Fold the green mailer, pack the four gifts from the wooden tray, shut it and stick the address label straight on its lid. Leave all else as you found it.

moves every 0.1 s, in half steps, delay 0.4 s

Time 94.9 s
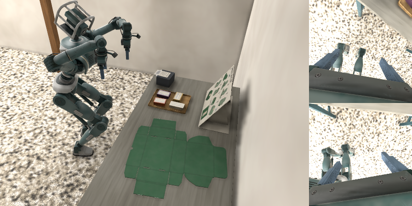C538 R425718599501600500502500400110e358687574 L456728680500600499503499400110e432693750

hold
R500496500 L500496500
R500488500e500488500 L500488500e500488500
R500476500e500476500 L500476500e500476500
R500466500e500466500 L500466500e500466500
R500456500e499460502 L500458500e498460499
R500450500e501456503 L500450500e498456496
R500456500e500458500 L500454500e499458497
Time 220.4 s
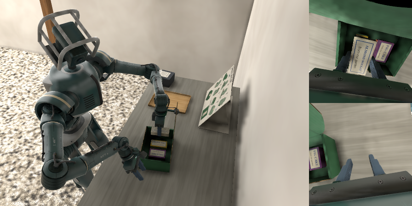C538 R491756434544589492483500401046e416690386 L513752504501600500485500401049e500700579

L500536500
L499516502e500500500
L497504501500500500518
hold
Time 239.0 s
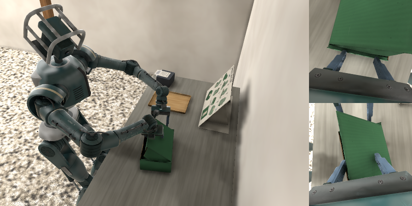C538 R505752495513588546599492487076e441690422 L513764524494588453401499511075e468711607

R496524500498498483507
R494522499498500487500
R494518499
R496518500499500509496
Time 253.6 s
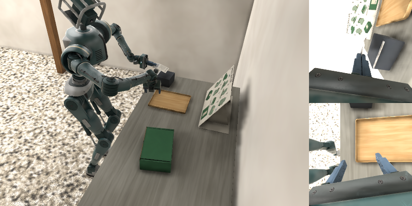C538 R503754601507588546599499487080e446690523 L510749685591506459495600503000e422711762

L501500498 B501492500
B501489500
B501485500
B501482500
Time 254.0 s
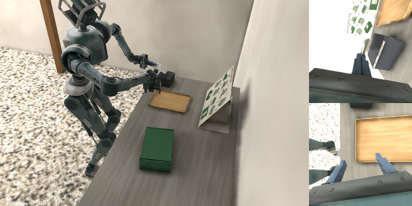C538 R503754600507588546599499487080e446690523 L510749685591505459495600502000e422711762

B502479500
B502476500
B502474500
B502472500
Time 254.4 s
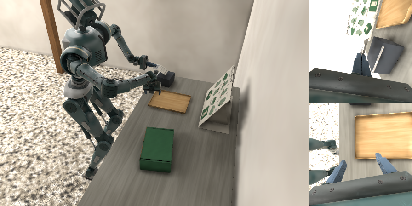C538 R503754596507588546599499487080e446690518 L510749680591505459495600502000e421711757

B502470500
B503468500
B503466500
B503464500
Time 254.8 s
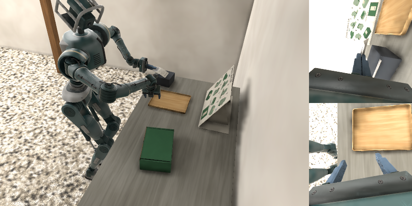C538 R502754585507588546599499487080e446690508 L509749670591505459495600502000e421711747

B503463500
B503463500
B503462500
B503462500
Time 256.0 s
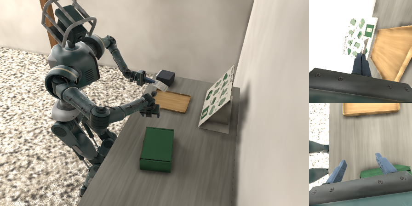C538 R500754537507588546599499487080e443690460 L507749622591505459495600502000e418711699

B502472500
B502475500
B502478500
B501480500
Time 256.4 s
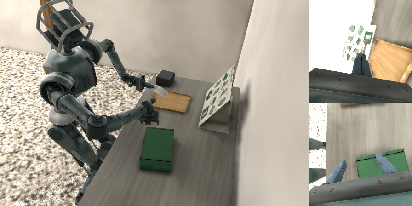C538 R499754522507588546599499487080e442690445 L506749607591505459495600502000e417711684

B501483500
B501486500
B501489500
B501493500
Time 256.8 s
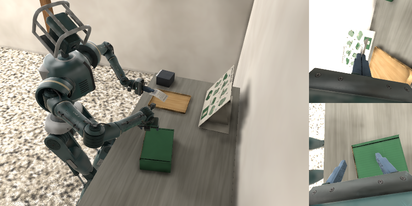C538 R498754511507588546599499487080e441690434 L505749595591505459495600502000e417711672

B500496500
hold
hold
hold
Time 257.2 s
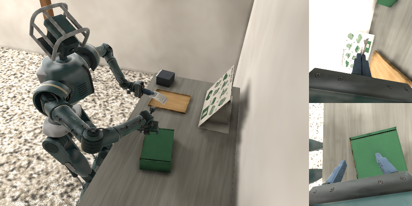C538 R498754504507588546599499487080e441690427 L505749589591505459495600502000e416711666

hold
hold
R513496494498510503460 L500492453500498500500
R526492487496522507460 L500484409500496500500
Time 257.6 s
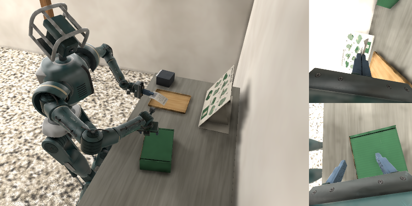C538 R498754503507588546599499487080e441690426 L505749588591505459495600502000e416711665

R532492484492538509460 L501480392500492500500
R531492483489552515464 L499480391500490500500e541588431
R531492483488558516500 L498482392501490503500
R531492486488560516500 L497484394501490503500
R532492484487560518500 L497488391502490501500
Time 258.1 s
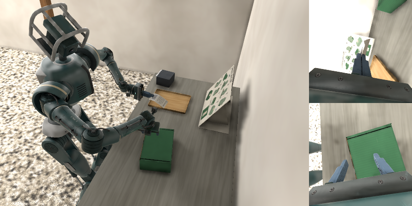C538 R500753502508589544598501479066e442690427 L505748578592505461495600502000e418719661

R530492485487560518500e523472532 L496494393502488501500
R530492485488560516500e524474535 L495504395499488502500
R530492485488560516500e527478541 L493510394499490502500
R532492484488560516500 L490516394501490503500
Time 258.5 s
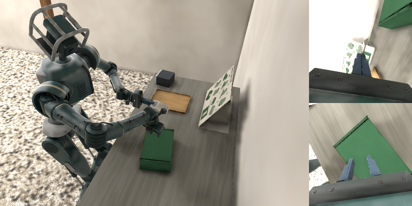C538 R507751499514594531580508441031e445685431 L505744554594507468493600502000e427738643

R532490484488558516500 L489520396501488503500e505522378
R530492485488560516500 L487522395502488501500e502512378
R530492485488556516500 L489522396500490500500e497504382
R531490486491544511500 L490522394499494502500e495496386
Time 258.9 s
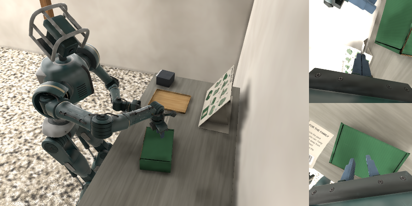C538 R514750495512598516544509410030e451680439 L504744530597509476492600502000e432752616

R529492487494528506500 L490520403499496502500e494486399
R517496491498512503500 L493512440
L498504480
hold
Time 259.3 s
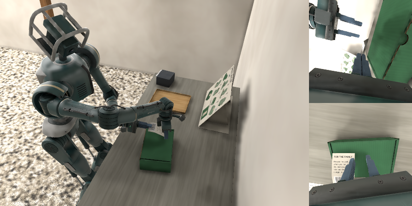C538 R521748492503600503499503400030e457678450 L501749507598510485491600502000e432755588

hold
R501500498
hold
hold
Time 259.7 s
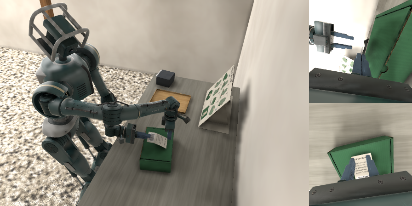C538 R525747490500600500487500401030e459679456 L500751493599510488490600501000e432753574

hold
L500502500
hold
hold
hold
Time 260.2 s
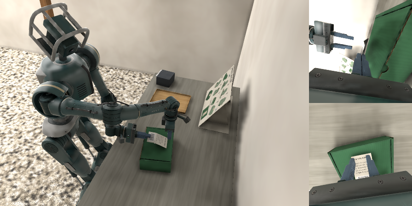C538 R525747490500600500487500401030e459679456 L500751494599510487490599501000e432753575

R490524501 L500514500502498501500e507498500
R479548504 L500528500e508496498
R476558505 L498532499500498500500e508496498
R479554504 L497530501500496500500e505496496
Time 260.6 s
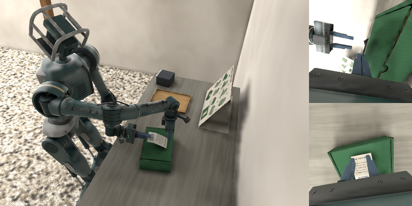C538 R525747490500600500487500401030e459679456 L500751494599510487490599501000e432753575

R485548503 L500518500
R493538500
R496532500 L500502500
R499524502
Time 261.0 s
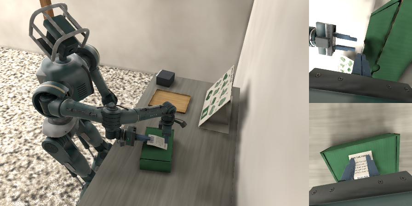C538 R521757491500600500487500401030e458682453 L500757494599510489490599501000e433753575

R500514500
hold
R500512500
hold
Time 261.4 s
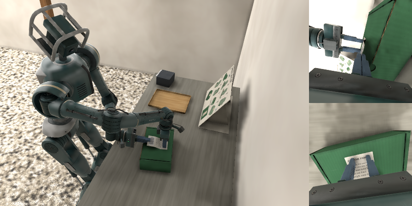C538 R519764491500600501487501401030e458686453 L500759493599511490490599501000e433752574

hold
L497494501
R500510500 L497492501500500500512
L497492501
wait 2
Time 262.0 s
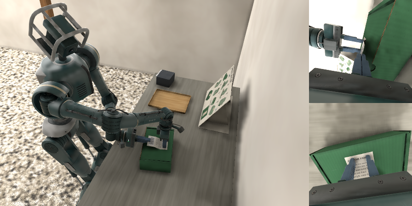C538 R519765491501600501487501401030e458687453 L500759493599511490489599501000e433752574

L498502499
L476500502
R497506501 L450498506e488508512
R490490501 L440498507e487510513
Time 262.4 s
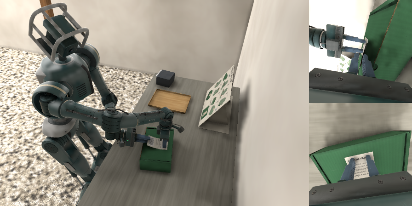C538 R519765491501600500487500401031e458687453 L499758494599511490489599501012e433752574

R477476503 L446496505e492506509
R460480504 L466496503e500500504
R449500507
R465522505 L500502500
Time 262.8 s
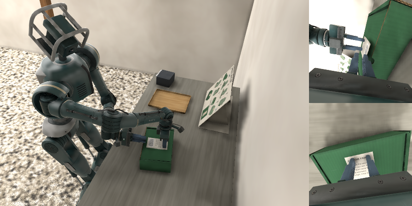C538 R519764491501600500487500401030e458687453 L492757494599511489489599501012e432754575

R487530502
R497522501
R497508501
R490490501e498486496
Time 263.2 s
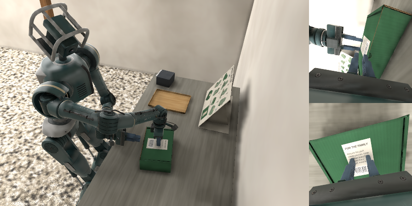C538 R510763492501600500487500401030e455683447 L486757495599511490489599501012e431754576

R475474504
R458478505
R448500506
R465522505
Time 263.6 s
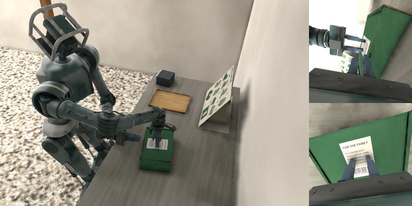C538 R509765492501600500487500401030e455685446 L486757495599511490489599501012e431754576

R489532503
R500526500
hold
hold
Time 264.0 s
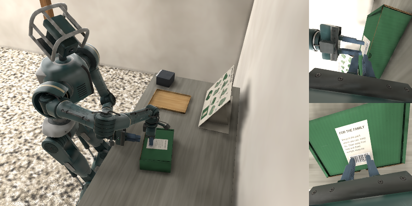C538 R500762493501600500487500401030e452681441 L486757495599511490489599501012e431754576

hold
R500512500501500503500
R501506498501500503529 L502498501499500502500
R500472496e496478495 L505482512496496511500
R504434486 L507466523494490522540
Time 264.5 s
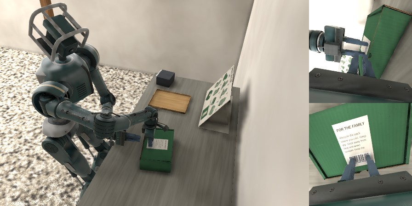C538 R500765494501600500487500401031e452682441 L486757495599511490490599501012e431754576

R511420465 L507460527493488528540e507494492
R521430440 L508460526493488528540e512492488
R527444426 L512458528493486528535e516488484
R528452421 L512458528491486527500e515488479
